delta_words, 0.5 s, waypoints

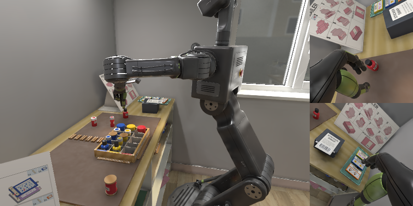R 194 251 1370, 1 100 0, -97 1 23, 96, tips 15 -12 123, 21 106 124, 4 106 125, -13 107 122, -28 104 102. L -193 384 1051, 1 100 0, 23 0 -97, 28, tips 15 -26 124, 24 -68 126, 6 -68 125, -10 -40 66, -22 -39 59. Base. Camera 1301, 0 33 94, 100 0 0

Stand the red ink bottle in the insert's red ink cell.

R away 1 tipaway 0 L right 3 down 22 away 63 cw 6 tipleft 1 open 1t500501500i500500500m500500500r500500500l500500500 B500500500
